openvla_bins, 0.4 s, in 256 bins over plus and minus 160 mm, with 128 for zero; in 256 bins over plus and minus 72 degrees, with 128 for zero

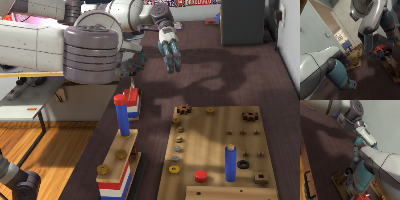R -63 -96 1365, 15 87 48, 87 -34 35, 12, tips 24 35 133, 26 79 136, 9 55 84. L 82 -120 1377, 17 98 4, -13 -2 99, 60, tips 21 -18 153, 30 -98 154, 6 -99 154. Base. Camera 634, -10 -88 -46

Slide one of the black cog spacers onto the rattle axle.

130 147 138 128 128 128 20 128 128 128 128 128 128 128 128 128 128 128 128 128 128 128 129 128 128 128 128 128 128 128 128 128 128 128 128
